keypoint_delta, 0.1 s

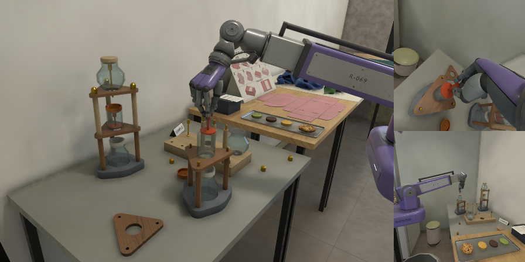R 38 287 797, 0 100 0, -66 0 -75, 6, tips 15 38 122, 23 61 123, 6 56 123, -8 30 71, -17 31 63. Base. Camera 587, 1 40 92, 100 -2 0

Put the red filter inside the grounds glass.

R500500500496500497502500503t500502499i500498500m500499499r500500499l501500501 B500500500
